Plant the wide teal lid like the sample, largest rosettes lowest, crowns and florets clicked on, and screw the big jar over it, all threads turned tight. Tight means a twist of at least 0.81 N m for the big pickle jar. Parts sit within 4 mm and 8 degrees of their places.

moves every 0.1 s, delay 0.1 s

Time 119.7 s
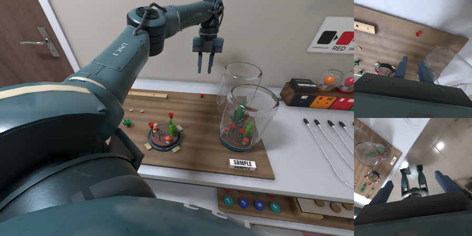C544 R583508278500600499568500427110e577470206 L528578399499598483600500494029e482526349 E547544

L502512507499481500500
L502512506499481500500
L502512505499482500500
L502512505499482500500
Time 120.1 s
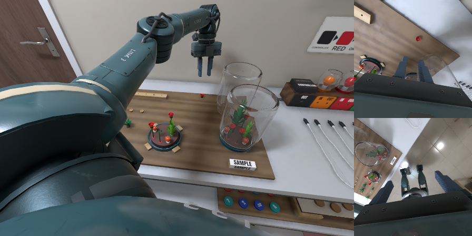C544 R583508278500600499568500427110e577470206 L529584402504598481597500523029e486530348 E547544

L503513505499482499500
L503513505499482499500
L501513505499482499500
L502513504499482499500
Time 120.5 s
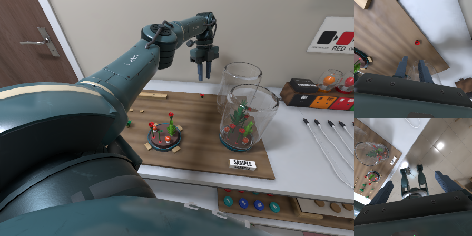C544 R583508278500600499568500427110e577470206 L530589404510598482587500549029e487534348 E547544

L501513504499481499500
L502513504499481499500
L502513503500482499500
L501514503500482499500
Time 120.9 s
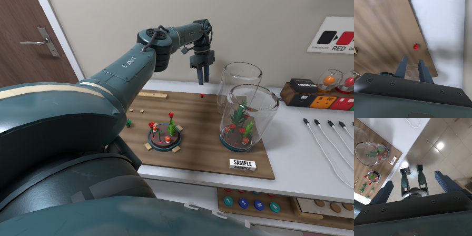C544 R583508278500600499568500427110e577470206 L530595406516597484570500572029e484536349 E547544

L500514503499482499500
L501514502499481499500
L502513501499482499500
L501512502499483499500
